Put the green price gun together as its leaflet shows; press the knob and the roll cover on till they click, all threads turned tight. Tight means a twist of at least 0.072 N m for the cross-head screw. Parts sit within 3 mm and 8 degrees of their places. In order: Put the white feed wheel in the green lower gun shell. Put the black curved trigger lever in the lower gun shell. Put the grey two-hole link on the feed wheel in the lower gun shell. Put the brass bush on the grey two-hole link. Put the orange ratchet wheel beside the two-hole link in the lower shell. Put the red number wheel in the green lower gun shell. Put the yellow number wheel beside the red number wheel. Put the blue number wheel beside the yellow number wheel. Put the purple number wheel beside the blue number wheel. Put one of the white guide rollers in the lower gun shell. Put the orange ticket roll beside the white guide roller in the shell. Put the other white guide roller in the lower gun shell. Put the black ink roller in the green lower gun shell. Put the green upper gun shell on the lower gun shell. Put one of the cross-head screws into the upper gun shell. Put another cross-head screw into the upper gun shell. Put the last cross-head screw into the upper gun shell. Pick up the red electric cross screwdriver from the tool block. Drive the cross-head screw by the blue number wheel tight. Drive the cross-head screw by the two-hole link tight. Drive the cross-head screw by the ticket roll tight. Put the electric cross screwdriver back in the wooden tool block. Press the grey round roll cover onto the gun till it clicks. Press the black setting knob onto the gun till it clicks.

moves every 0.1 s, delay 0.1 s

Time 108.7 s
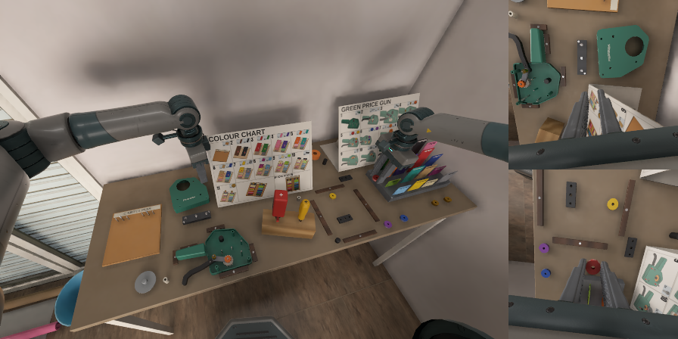C549 R612657376501600501474499597027e646561300 L454644366500600500456500590018e382568320

R440482444499501501500
R439486443499502501500
R438489443
R437490444
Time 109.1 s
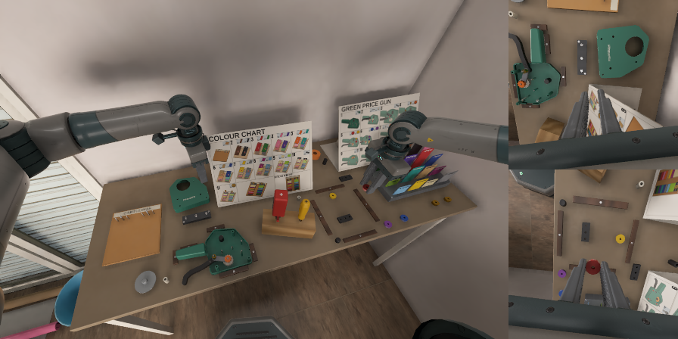C549 R593651358501600501476499597027e649559297 L454644366500600500456500590018e382568321

R436491445499501501500
R435493446e483506523
R433495448499501500500e475507533
R431497451499501500500e467510541
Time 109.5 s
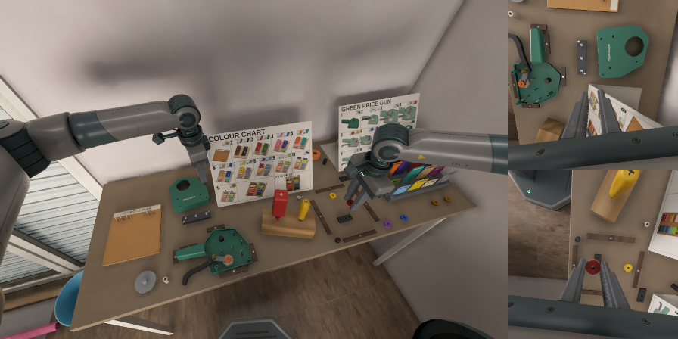C549 R572648339501600501477499597027e644561303 L454644367500600500456500590018e382568321

R429500455e458516547
R427503459499501501500e447520551
R425507465e437524553
R424511470500501501500e427526552
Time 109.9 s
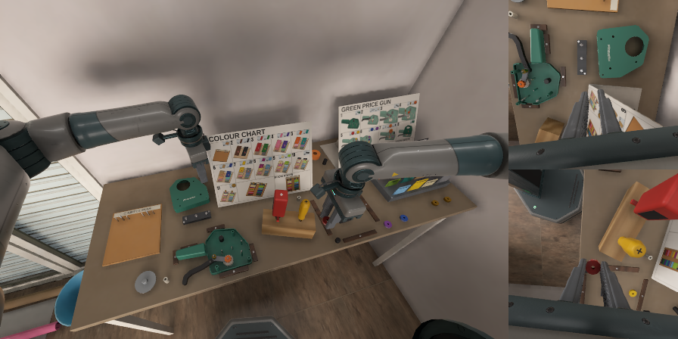C549 R548648325501600500478500598027e628567320 L454644367500600500456500590018e382568321

R423516476500501500500
R422519481500502500500
R422523487
R423526491500501501500
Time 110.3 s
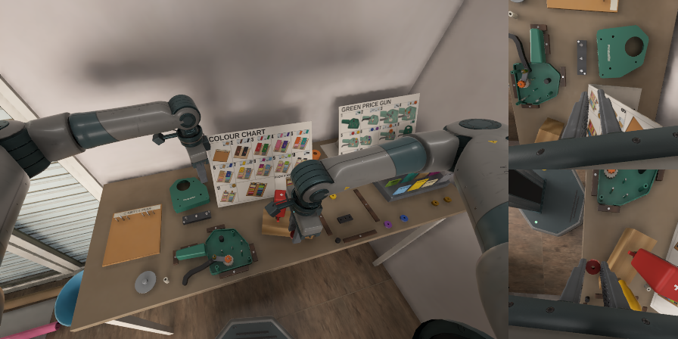C549 R522654317501600500480500598027e600578335 L454644366500600500456500590018e382568321

R426531495e424531515
R431534497501501501500e430530508
R442537498e443528502
R456537500501501501500
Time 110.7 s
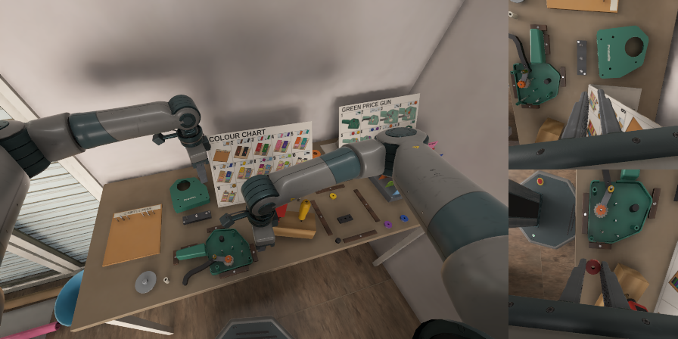C549 R498665315502600500481501598027e575589339 L454645366500600500456500590018e383568321

R473532500
R487524501
R496514500
R500506500
